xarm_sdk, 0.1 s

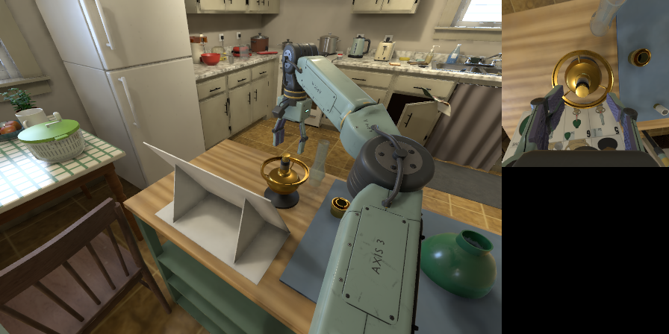R 816 221 1028, 0 0 -100, -26 -96 0, 72. Base. Head 29 35. Camera 233 43 1364, 72 39 -58, 48 -88 0
arm.set_servo_cartesian([815.9, 220.9, 1027.7, 179.9, 0.2, -15.3])
arm.set_gripper_position(513)
base.move(0.0, 0.0, 0.0)
head.move(28.6, 35.5)

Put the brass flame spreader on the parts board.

arm.set_servo_cartesian([815.7, 227.3, 1028.4, 180.1, 0.0, -16.3])
base.move(-0.1, -0.1, 0.0)
